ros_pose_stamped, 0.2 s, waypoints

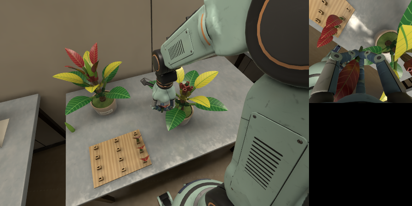R 375 25 294, 2 0 -100, 20 -98 0, 3, tips 0 -13 146, 3 2 144, -10 7 146. Base. Head -20 53. Camera 41 184 811, 57 -21 -80, -34 -94 0
pose: {position: {x: 0.3754, y: 0.0246, z: 0.2940}, orientation: {x: -0.995, y: -0.098, z: -0.009, w: 0.001}}
gripper: {position: 0.0032}
thumb: {thumb_x: 0.0000, thumb_y: -0.0129, thumb_z: 0.1458}
index: {index_x: 0.0030, index_y: 0.0017, index_z: 0.1440}
middle: {middle_x: -0.0102, middle_y: 0.0072, middle_z: 0.1458}
base: {forward: 0.0000, left: 0.0000, turn_left: 0.000}
head: {pan: -0.352, tilt: 0.921}

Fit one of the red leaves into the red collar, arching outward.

pose: {position: {x: 0.3828, y: -0.0240, z: 0.3353}, orientation: {x: -0.999, y: -0.019, z: -0.041, w: -0.017}}
gripper: {position: 0.0000}
thumb: {thumb_x: 0.0000, thumb_y: -0.0049, thumb_z: 0.1421}
index: {index_x: -0.0029, index_y: -0.0016, index_z: 0.1406}
middle: {middle_x: -0.0009, middle_y: -0.0004, middle_z: 0.1400}
base: {forward: -0.0001, left: 0.0001, turn_left: 0.000}
